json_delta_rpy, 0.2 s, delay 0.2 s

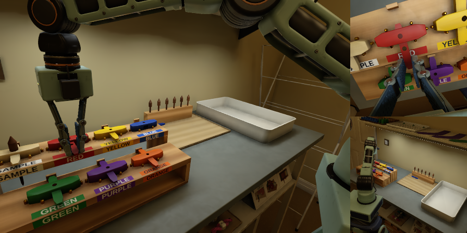R 630 267 162, -1 0 -100, -34 -94 0, 15. Base. Camera 224 499 409, 46 -81 -36, -85 -52 7

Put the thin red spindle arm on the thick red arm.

{"arm": {"position": {"x": 6.1, "y": -2.3, "z": 0.0}, "grip": 0.00}}
